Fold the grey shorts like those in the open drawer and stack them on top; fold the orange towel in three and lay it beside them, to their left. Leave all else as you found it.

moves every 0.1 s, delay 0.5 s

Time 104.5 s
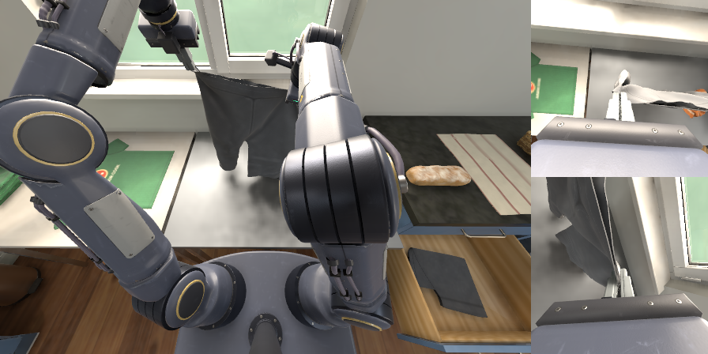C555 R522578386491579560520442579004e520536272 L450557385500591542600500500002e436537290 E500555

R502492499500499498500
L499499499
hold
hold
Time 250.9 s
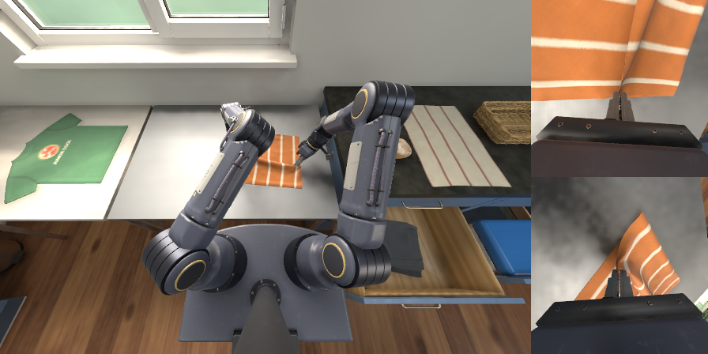C562 R538680362459589479438456435002e563566328 L469680376500598480492480402001e493584325 E500562

hold
R499500499500500500523 L499499499500500500523
hold
R500499499
L500500499
hold
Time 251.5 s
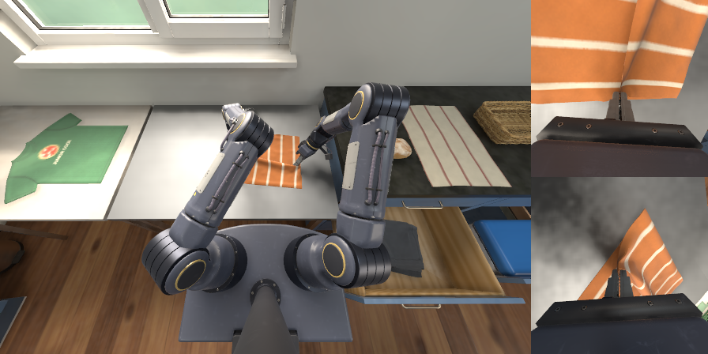C562 R538682363459589479437456437002e563566329 L469682377500598479492479403001e493585326 E500562

hold
hold
hold
hold
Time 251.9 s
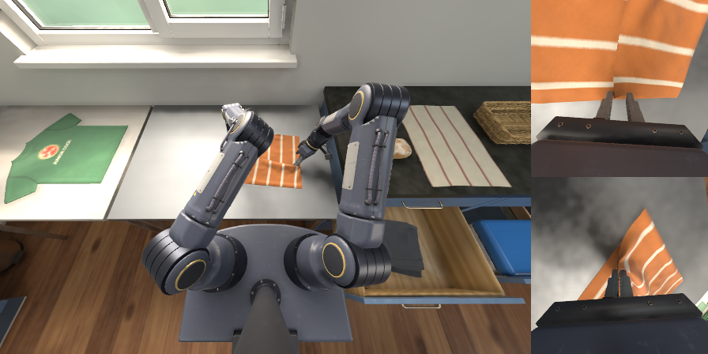C562 R538682363459589479437455437002e563567329 L469682377500598479492479403024e493585326 E500562

hold
R502499507504496500500 L499498504502500500500
R504498515507493499500 L498496509504500500500
R505497518509492498500 L497494510505500500500
R505496517509490498503 L496493507505500500503
R506493514509488498500 L496491502505498500500
R507491512509485497506 L496489501504496500506
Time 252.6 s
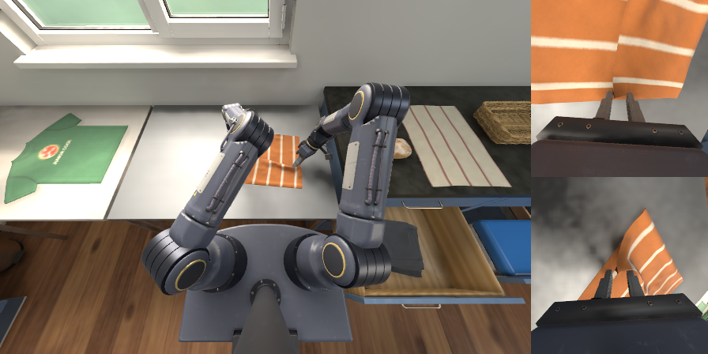C562 R538682363459589479437456436025e563566329 L469683377500598479492479402024e493585326 E500562

R508487512509484496500 L495486499504496500500
R508484511509483495503 L494483498504496500505
R508480510509483495500 L494479497504495500500
R508476510509483496503 L493477495503495501503
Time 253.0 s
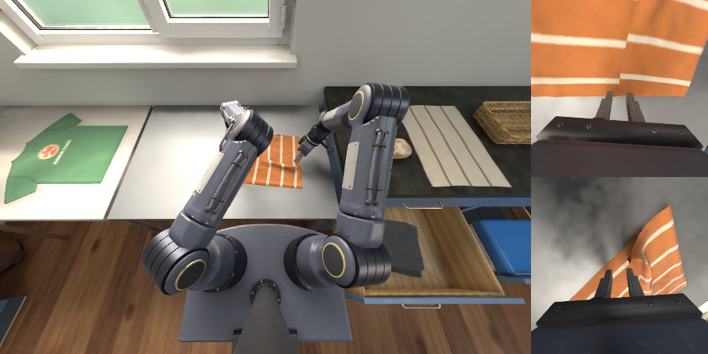C562 R541681371463592485446466423025e563567329 L468680381500599486493486401024e493584325 E500562

R509472509508483496500 L493474494504495501500
R509470508508483496503 L492472493504496500503
R509465508509483496500 L491468490504496500500
R508467505508485496500 L491469489503496500500
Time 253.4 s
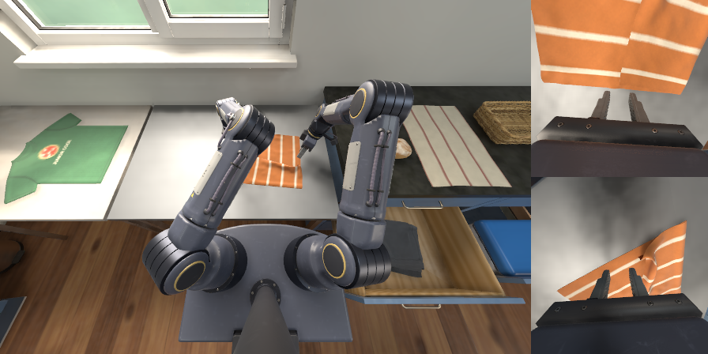C562 R544675376472595490465480408034e562564327 L466674381501600492499492400034e493578323 E500562

R505478502505490497500 L494479492502497500500
R501492500
hold
R500500500500500500500
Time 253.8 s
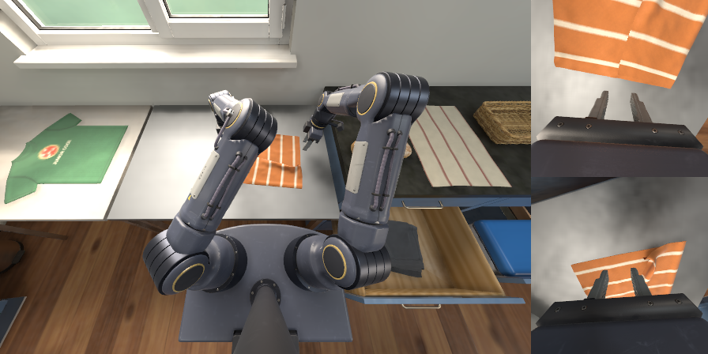C562 R548663381479598496489493401040e562557322 L463663379501600498506498400040e494570318 E500562

hold
hold
L501500500
L504503504502501497500
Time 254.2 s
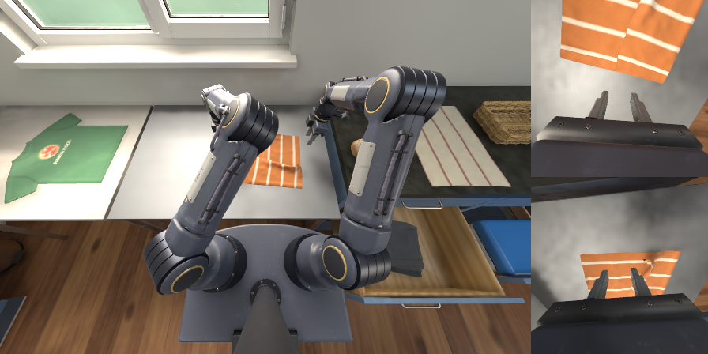C562 R550656382483599500501500400040e563552318 L461656376501600500509500400040e494564313 E500562

L509507510505503494500
L513509515508504491500
L517510520511505489500
L521509526514504487500
L522507531517503486500
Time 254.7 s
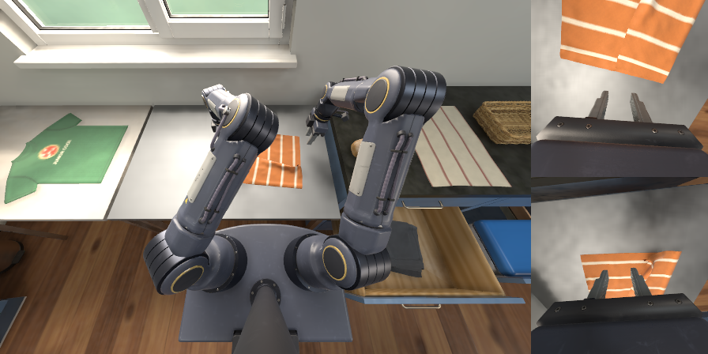C562 R550656382483599500501500400040e563552318 L461656376500600500509500400040e495564313 E500562

L521503535520501486500
L517498538522498488500e470493510
L511493540523495489500e465492509
L503489539523491491500e463494509
